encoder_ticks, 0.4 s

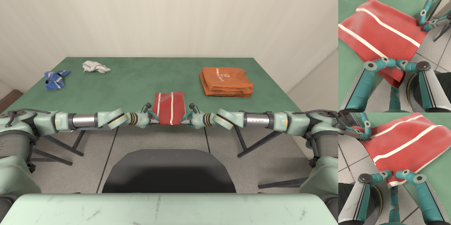R joints 67 51 -99 123 -156 39 -30, 464 -85 820, 42 61 -67, 51 -77 -38, 12, tips 0 -17 146, 11 5 145, -12 6 146. L joints 67 49 -98 123 -157 41 -31, 468 74 820, 43 -61 -67, -52 -77 37, 4, tips 0 11 142, 9 -1 142, -9 -4 142. Torso joints 335. Base. Head 0 52. Camera 101 0 1363, 61 0 -79, 0 -100 0
2816,2629,922,3449,270,2495,1702,12,0,-17,146,11,5,145,-12,6,146,2806,2609,937,3442,259,2513,1700,4,0,11,142,9,-1,142,-9,-4,142,335,0,0,2048,2048,2640

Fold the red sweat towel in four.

2818,2640,921,3458,273,2495,1699,30,0,15,125,-23,-14,114,24,-14,113,2807,2621,936,3452,260,2513,1698,25,0,-11,127,-22,13,115,23,13,115,335,0,0,2048,2046,2640
